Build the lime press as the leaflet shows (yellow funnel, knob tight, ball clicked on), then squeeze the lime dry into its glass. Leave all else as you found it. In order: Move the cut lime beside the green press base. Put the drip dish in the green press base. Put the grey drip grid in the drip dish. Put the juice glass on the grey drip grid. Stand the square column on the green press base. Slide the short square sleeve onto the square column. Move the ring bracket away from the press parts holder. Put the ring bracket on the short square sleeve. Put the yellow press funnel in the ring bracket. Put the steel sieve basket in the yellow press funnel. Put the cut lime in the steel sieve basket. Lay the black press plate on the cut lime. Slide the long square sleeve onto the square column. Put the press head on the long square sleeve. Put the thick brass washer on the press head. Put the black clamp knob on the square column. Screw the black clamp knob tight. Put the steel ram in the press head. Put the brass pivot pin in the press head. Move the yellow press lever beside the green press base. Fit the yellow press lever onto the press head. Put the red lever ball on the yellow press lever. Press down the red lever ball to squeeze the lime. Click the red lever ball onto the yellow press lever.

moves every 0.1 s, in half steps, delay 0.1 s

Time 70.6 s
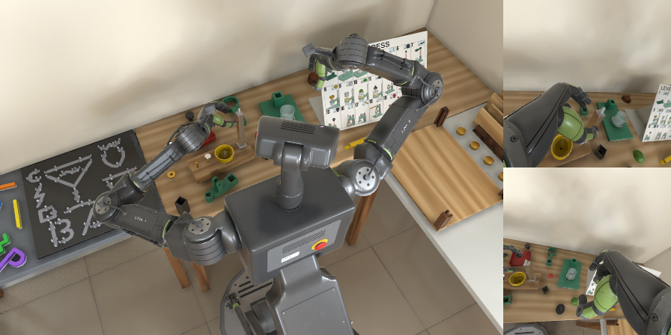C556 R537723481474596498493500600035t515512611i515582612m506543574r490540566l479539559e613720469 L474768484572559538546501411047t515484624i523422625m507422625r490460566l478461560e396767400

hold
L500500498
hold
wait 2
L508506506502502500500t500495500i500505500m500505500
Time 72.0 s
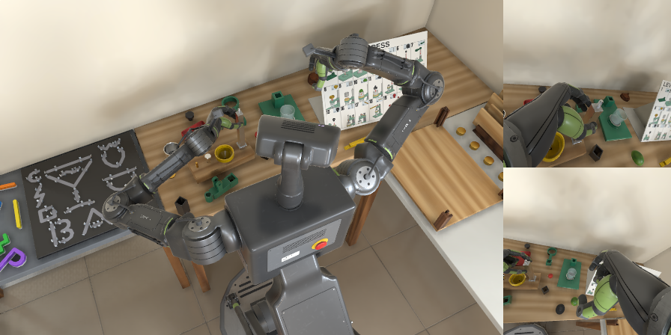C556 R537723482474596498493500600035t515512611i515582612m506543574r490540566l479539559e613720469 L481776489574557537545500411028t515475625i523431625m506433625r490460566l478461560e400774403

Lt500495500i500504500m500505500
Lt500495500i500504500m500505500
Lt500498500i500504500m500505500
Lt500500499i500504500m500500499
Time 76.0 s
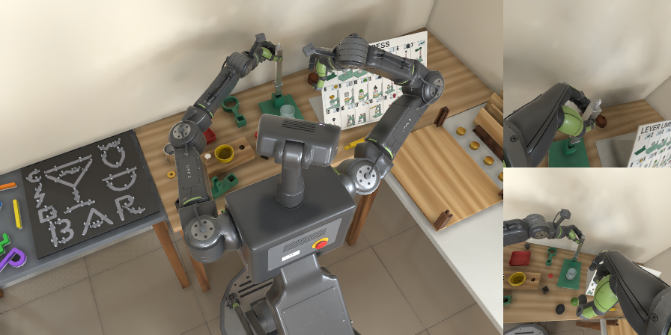C556 R537723482474596498493500600035t515512611i515582612m506543574r490540566l479539559e613720469 L515758546577558527533500406014t514469625i523440625m506440625r490457556l478459551e448745444

L499506496e502492501
L497508497e502494501
L497502497e502494501
hold
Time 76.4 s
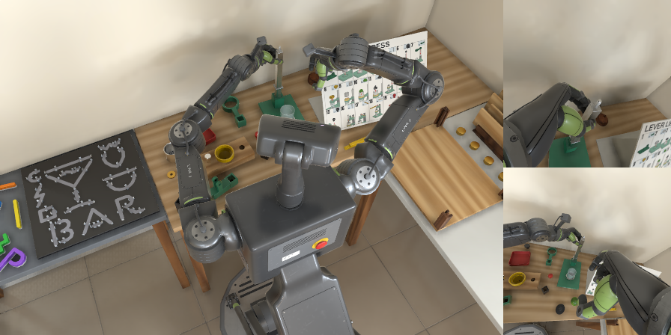C556 R537723482474596498493500600035t515512611i515582612m506543574r490540566l479539559e613720469 L515762546577558527534499406014t514469625i523440625m506440625r490457556l478459551e447744444

Lt504478492i499509497m500513494l500499500
hold
hold
hold
hold
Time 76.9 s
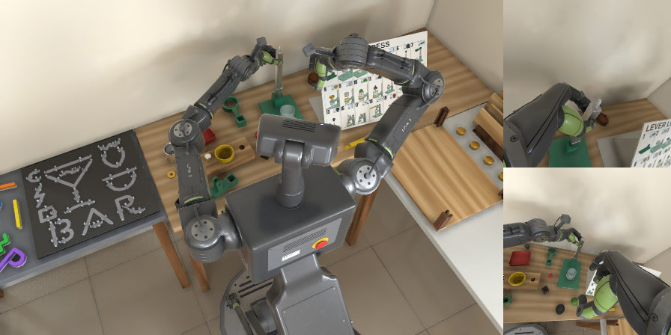C556 R537723482474596498493500600035t515512611i515582612m506543574r490540566l479539559e613720469 L515762546577558527534499406014t515469625i523440625m507440625r490457556l478458551e447743444

L499496494
hold
L499494494
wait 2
L499496496
L499498496
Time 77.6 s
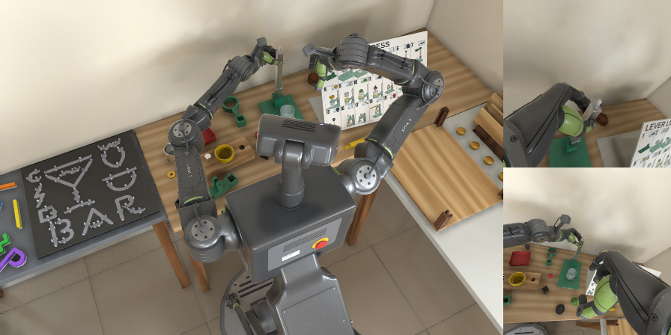C556 R537723482474596498493500600035t515512611i515582612m506543574r490540566l479539559e613720469 L515762546577558527534499406014t515469625i523440625m507440625r490457556l478458551e447743444

L499508496
L499516496
L499522496
L499522494
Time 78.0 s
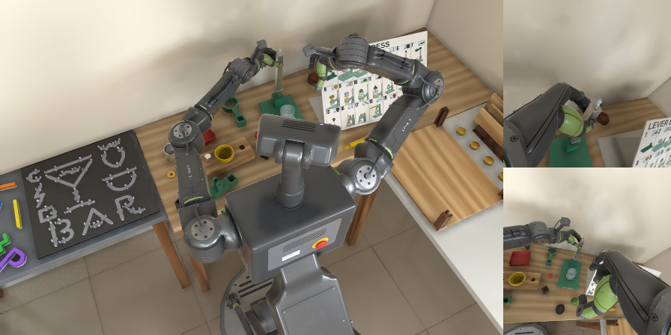C556 R537723482474596498493500600035t515512611i515582612m506543574r490540566l479539559e613720469 L515765546577558527534499406014t515469625i523440625m507440625r490457556l478458551e447745444

L497522495
L497522497
L499518496
L501512496
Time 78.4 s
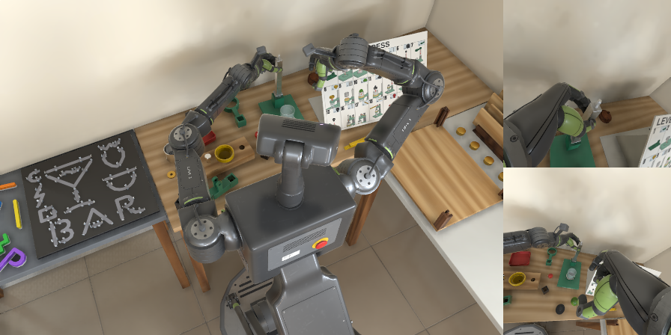C556 R537723482474596498493500600035t515512611i515582612m506543574r490540566l479539559e613720469 L515771546577558527534499406014t515469625i523440625m507440625r490457556l478458551e446748444

L499504496
hold
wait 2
Li499508497m498514493
hold
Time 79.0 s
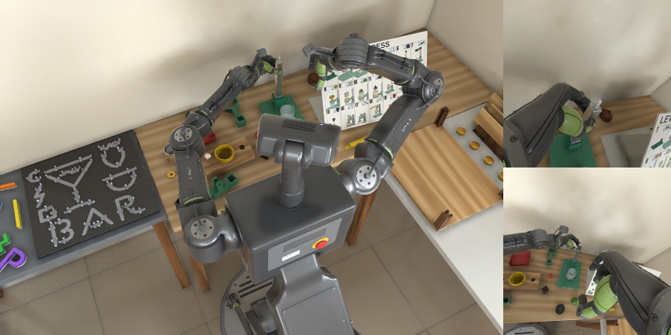C556 R537723482474596498493500600035t515512611i515582612m506543574r490540566l479539559e613720469 L515773546577558527534499406014t515469625i523440625m507440625r490457556l478458551e447750444

hold
Rt501500501i500501502m500500501
Rt501496507i501506508m499501512
Rt503488511i503515512m499514534
Rt501480511i506518510m499544547
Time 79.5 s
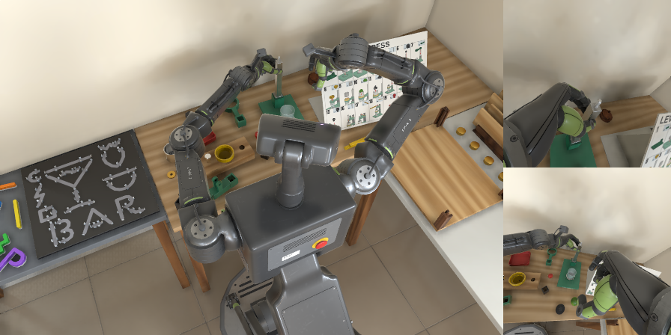C556 R537723482474596498493500600037t515511613i515584615m506543577r490540566l479539559e613720469 L515773546577558527534499406014t515469625i523440625m506440625r490457556l478458551e447749444

Rt499481506i506513505m501558537
Rt501487501i503508500m501546516
Rt499495499i503504499m501525501
Rm501509499
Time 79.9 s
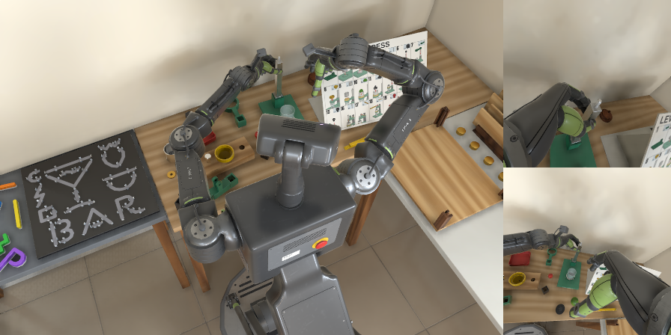C556 R537723482474596498493500600096t516490624i521604625m506597626r490540566l479539559e613720469 L515773546577558527534499406014t515469625i523440625m506440625r490457556l478458551e447749444

Ri502503499
R497500497500498500500t499508501i501497500m500494500 L499496496t503483495i499506499m499511495
R490526500499490502500t499517501i501489500m500488500 Lt501493498i500502499m500504498
R481558507497480507500t499516501m500488500 L499496494t500501500i500499500m500499500
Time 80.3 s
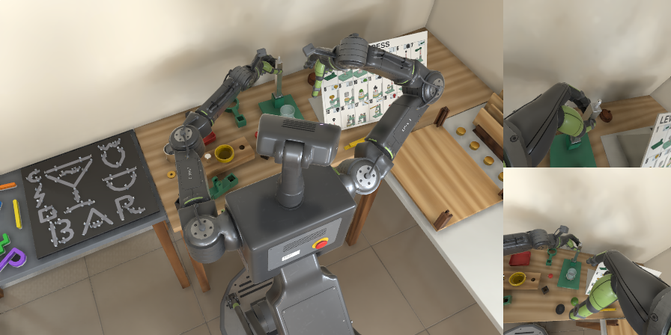C556 R537723482474596498492500600096t516490623i523602626m507604625r490540566l479539559e613720469 L515773546577558527534499406015t515469625i523439625m506440625r490457556l478458551e447749444

R474580510494474510500t500513500m500488500 Lt500503500i500497500m500497500
R470590511495470512500t500507500i500492499m500488500 L497496497t500504500i500495500m500495500
R466596512495468512500t500506500i500499500m500498500 Lt501510500i500489500m500488500r500501502l500501501
R466596514493468512500t500510500i500496500m500498500r500500498l500500499 L495496495t501508500i500491500m500490500r500502506l501502505
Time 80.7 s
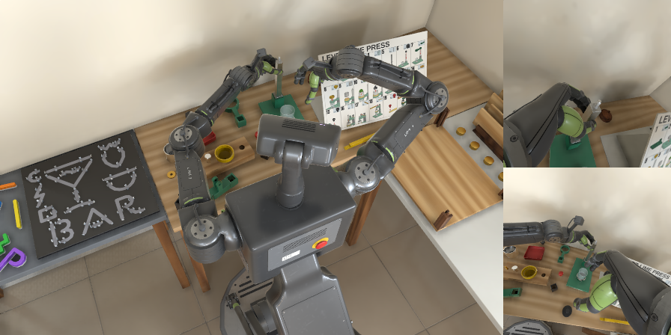C556 R532740484469594488474503596066t515508624i524590625m506588625r490540566l479539559e620732467 L515773546577558527534499406021t514473625i523436625m506436625r490457556l478458551e446749444

R466596514493468512500t500501500i500499500r499500500l501500500 L474480488t500505500m500494500r500502504l501503505
R466598512495468512500t500504500i500496500m500495500r500500499l500500499 L449462477r500501507l501502505e450476487
R466596512495468512500t500496500i500497500m500497500r500500501l500500501 L432454456499502506500t500499500r500501505l500500503
R466596514495468512500i500497500m500498500 L431454436496504511500l500500503
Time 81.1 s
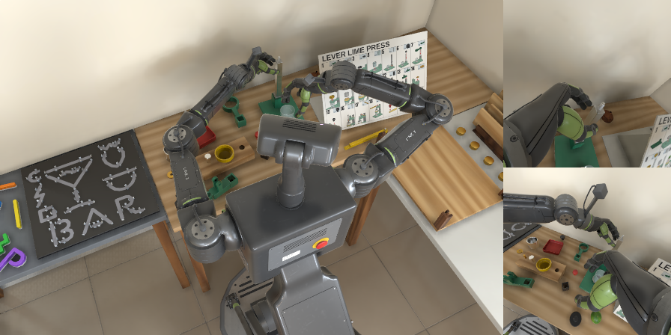C556 R524762486465590475450505587058t515513624i524586625m506586625r490540565l479539559e625742463 L510769544577558527534499406038t515480625i523428625m506427625r490459561l479461556e440747442

R466598514495468512500e492524510 L433456425497504513500r500500502
R466598514493468512500e484522518 L436460421495506515500r500500501
R467596516493468512500 L436462421496506517500l501500501
R465598517495468512500 L436460421496506517500
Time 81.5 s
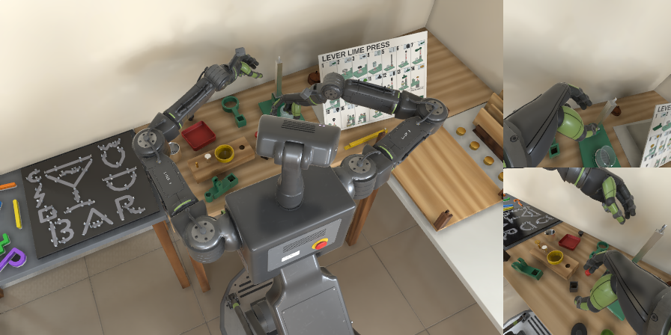C556 R517783489465585461430505572058t515511624i524584625m506584625r490540566l479539560e623748465 L495760529572566524532500405037t515479625i523427625m506427625r490460566l478461559e422740433

R466596514495468512500 L436460421495506515500e442462444
R470590511494470510500 L434462419495506515500
R475566508497478507500 L436462419496506517500
R482542504499486506500 L436460421496506517500
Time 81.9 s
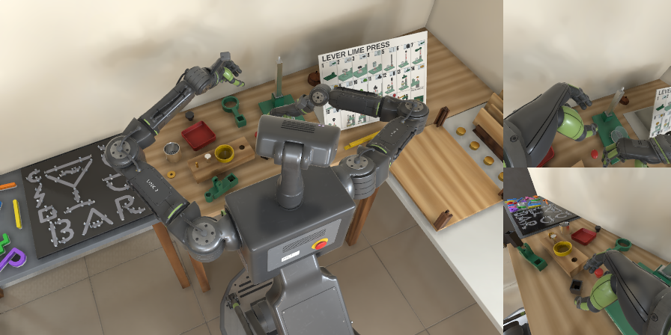C556 R510805492469580448415502553058t515510624i524584625m506584625r490540566l479539560e614758473 L480752512564574520529501404037t515479625i523427625m506427625r490460566l479461559e408732420

R492520500 L436460421493504516500
L436462421493504516500e462476433
L436462421496506517500e468474434
L434462421496506517500
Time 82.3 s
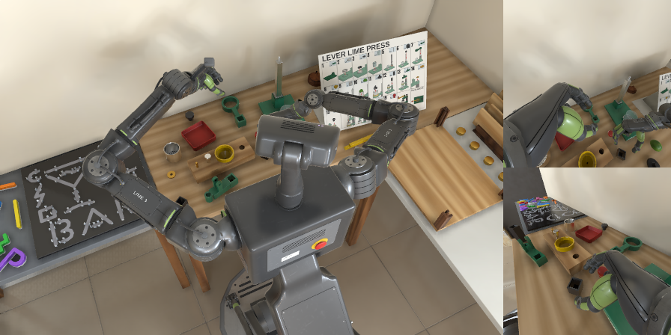C556 R508811492470579446412499547058t515510624i524584625m506584625r490540566l479539560e611762474 L466744495555582516526501403037t515479625i523427625m506427625r490460566l479461559e399727406

L434462421495506515500
L436462421495506515500
L436462421494506518500
L436462423494504518500
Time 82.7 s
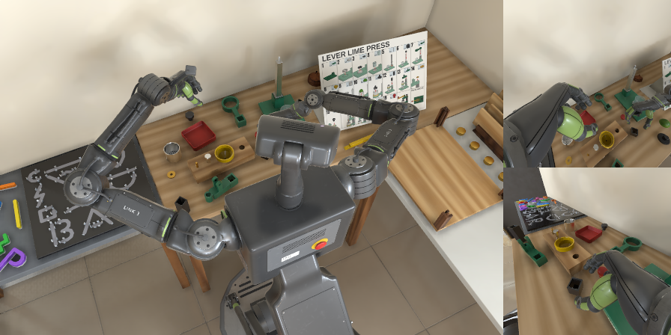C556 R508811492470579446412499547058t515510624i524584625m506584625r490540566l479539560e611762474 L451736478545588512522501402037t515479625i523427625m506427625r490460566l479461559e392724391

R500498500500498500500 L436462423495504515500
L436462423495504515500e490496441
R500498498500500500500 L437462425496504517500e495492446
L442464429495504515500e497494453
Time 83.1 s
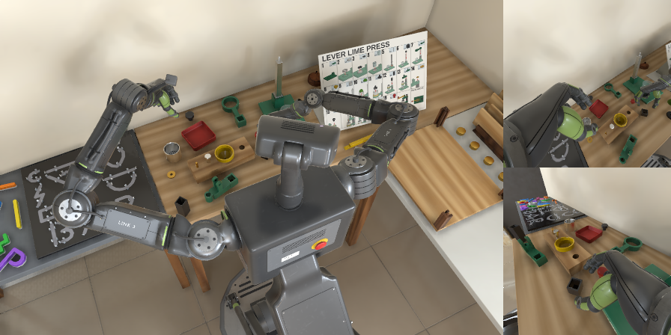C556 R508811493471579446412499547058t515510624i524584625m506584625r490540566l479539560e611762475 L437728461534594507519501402037t515479625i523427625m506427625r490460566l479461559e389723378

L456472445496504511500
L471482464498504509500
L486492483
hold
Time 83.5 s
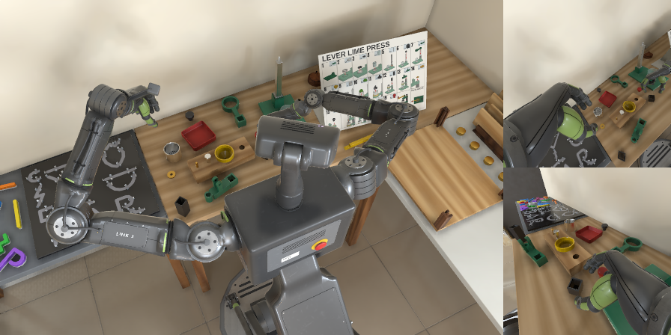C556 R508811492471579446412499547058t515510624i524584625m506584625r490540566l479539560e611762475 L426723448526597504516500401037t515479625i523427625m506427625r490460566l479461559e389723369

hold
hold
hold
hold
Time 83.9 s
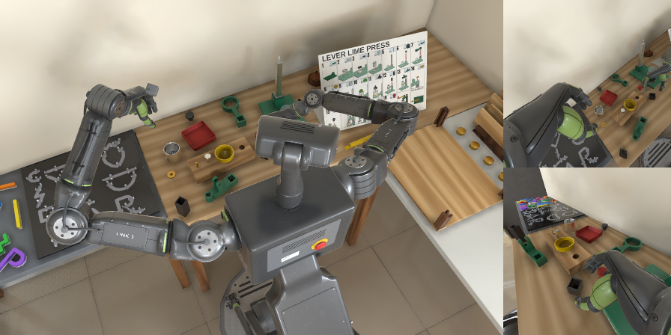C556 R508811492471579446412499547058t515510624i524584625m506584625r490540566l479539560e611762475 L426723448525597504516500401037t515479625i523427625m506427625r490460566l479461559e389723369

hold
R502498500
L504498499
hold
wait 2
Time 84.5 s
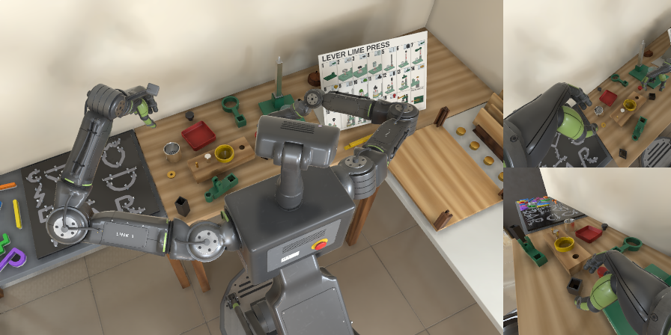C556 R508811493471579446412499547058t515510624i524584625m506584625r490540566l479539560e611762475 L426723448525597504516500401037t515479625i523427625m506427625r490460566l479461559e389723369

R498508492500500498500t500505500i500495500m500495500
R494520485498500499500
R491524481t500505500i500495500m500495500
R492522483t500504500i500495500m500495500
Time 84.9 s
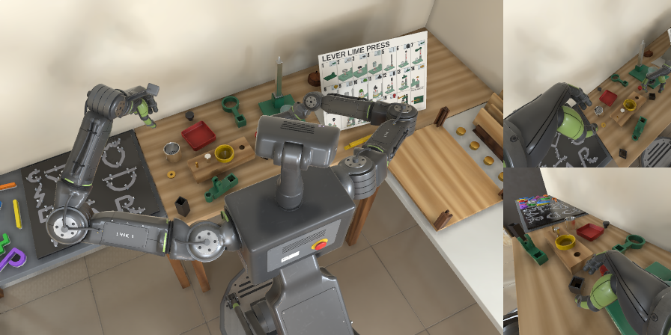C556 R507814491471578445412501547050t515514624i524579625m506580625r490540566l479539560e610763475 L426723448525597504516500401037t515479625i523427625m506427625r490460566l479461559e389723369

R492518483500498498500t500504500i500495500m500495500
R492516483t500504500i500495500m500495500
R495514487500500500500t500504500i500495500m500495500
R498510492t500504500i500495500m500495500
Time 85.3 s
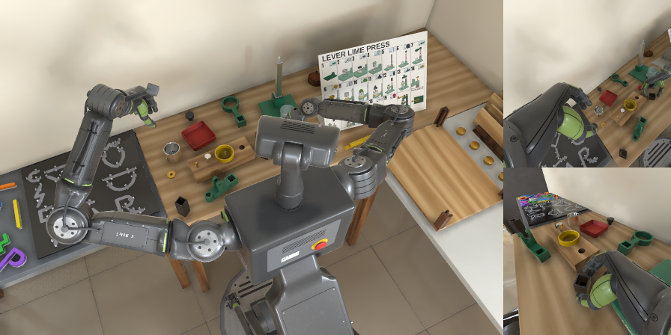C556 R505818487472578444411502546040t515519624i524573625m506574625r490540566l479539560e609765475 L426723448525597504516500401037t515479625i523427625m506427625r490460566l479461559e389723369

Rt500504500i500495500m500495500 L501498498
Rt500504500i500495500m500495500
Rt500504500i500495500m500495500
Rt500504500i500495500m500495500
